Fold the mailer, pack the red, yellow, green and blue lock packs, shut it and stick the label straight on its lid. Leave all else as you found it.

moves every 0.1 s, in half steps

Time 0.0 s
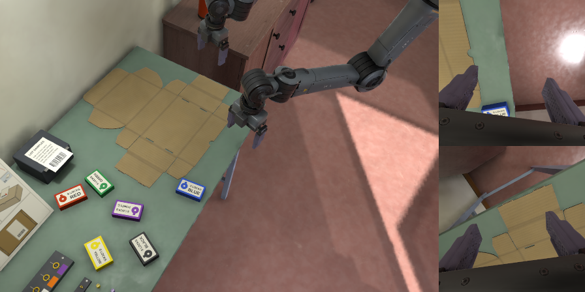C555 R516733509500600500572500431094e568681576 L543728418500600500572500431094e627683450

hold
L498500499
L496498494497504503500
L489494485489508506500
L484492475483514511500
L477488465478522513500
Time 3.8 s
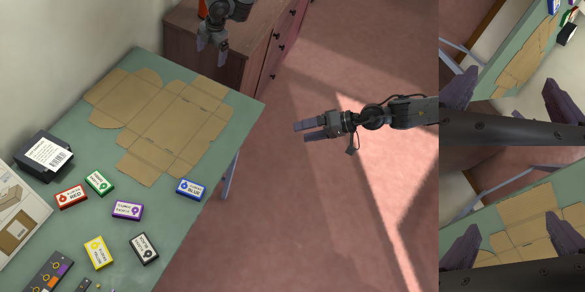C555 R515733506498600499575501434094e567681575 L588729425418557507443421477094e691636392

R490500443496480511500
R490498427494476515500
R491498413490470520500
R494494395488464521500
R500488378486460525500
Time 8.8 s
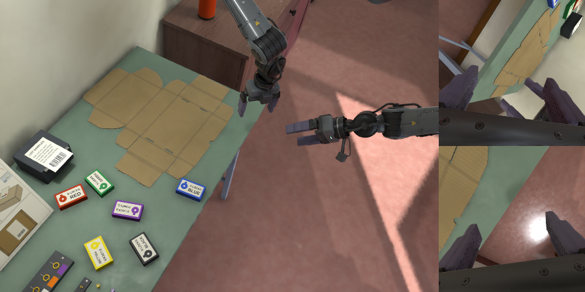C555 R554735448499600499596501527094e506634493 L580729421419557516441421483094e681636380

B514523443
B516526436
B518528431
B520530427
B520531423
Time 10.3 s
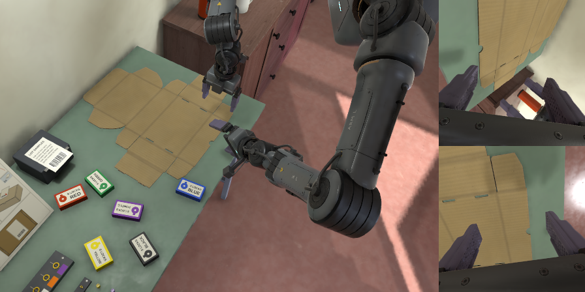C555 R524735455499600500588501453094e521634521 L524729417453557568446421529094e568636318

B506510474
B504507485
B501503494
hold
hold
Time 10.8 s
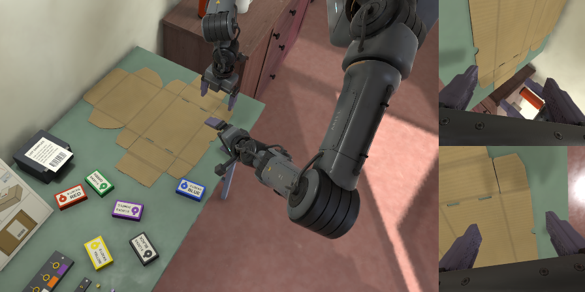C555 R523735456499600500586501450094e523634522 L522729418456557569447421531094e559636317

hold
hold
hold
hold
R501518498500500500492 L501518498500500500460
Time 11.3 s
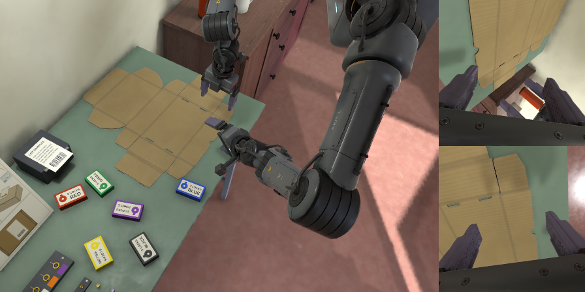C555 R523735456499600500586501450094e523634522 L522729418456557569447421531094e559636317

R500538496 L502538494500498500460
R503554493500498500500 L505554493500498500460
R504560491 L505560491500498500460
R501550492 L503552493500498500460
R500536496 L502536494498500499469
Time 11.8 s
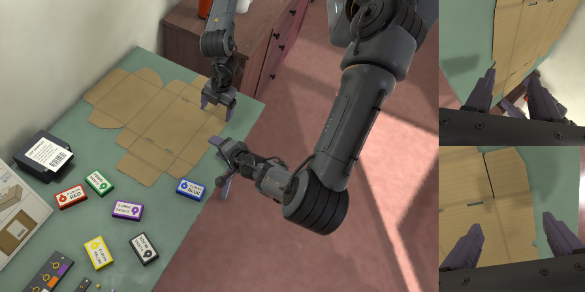C555 R523749455499600501587501451086e526641518 L523743416455557569446421530040e558644321

R499518497 L501518498
L501506498
hold
hold
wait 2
R500514500 L497506501
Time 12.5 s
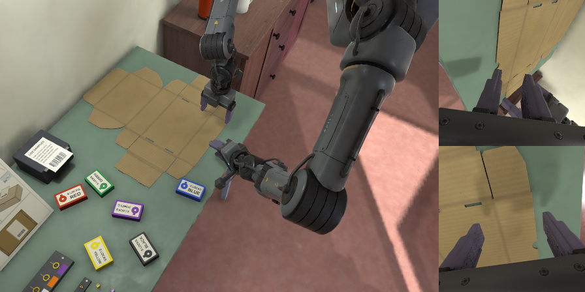C555 R523751454499600500587501451086e527643517 L523745416455557569446421531030e558645322

R502532501 L494512504
R502548501e509518482 L492518505
R500552500500500500497 L491522507
R500538500 L489522506
R500522500 L489522506
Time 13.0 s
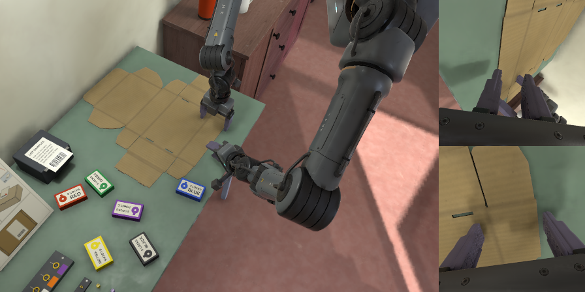C555 R523762454499600501587501451086e529647513 L520750418455557569446421531030e557649325

R499514502 L489522506
R502512501500500500497 L489520506
L488518504
R504510500499500497497 L490516505
L492514505
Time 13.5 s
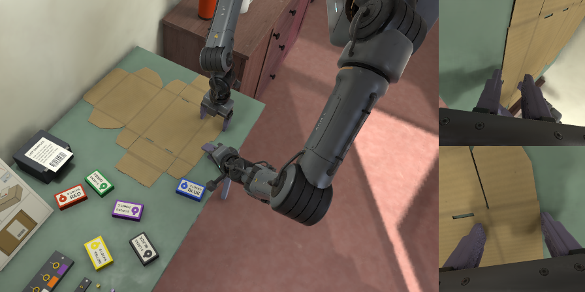C555 R523762455498600501587503451080e530648513 L517755420455557569446421531030e556653329

L495510502
R501512503497500497500 L497504501
R500512504496500494500
R500512504494500489500
R499510504490500481500
